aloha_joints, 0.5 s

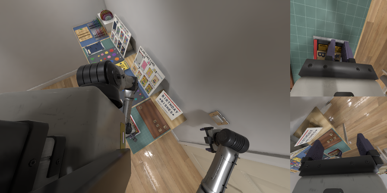R joints 48 6 -56 84 43 -107 58, 518 8 1169, 0 0 -100, 0 -100 0, 94. L joints 10 32 -108 99 -21 -48 -127, 51 70 858, 19 -38 -91, -90 -44 0, 21. Torso joints 732. Base. Head 85 68. Camera 165 57 1776, 3 37 -93, 100 -9 0
[0.177, 0.561, -1.878, 1.720, -0.372, -0.834, -2.216, 0.22, 0.833, 0.110, -0.978, 1.474, 0.752, -1.861, 1.007, 1.00, 0.732, 0.000, 0.000, 0.000, 1.484, 1.186]

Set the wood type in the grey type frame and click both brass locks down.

[0.185, 0.578, -1.883, 1.771, -0.361, -0.864, -2.231, 0.32, 0.833, 0.110, -0.978, 1.474, 0.752, -1.861, 1.007, 1.00, 0.732, 0.000, 0.000, 0.000, 1.483, 1.186]
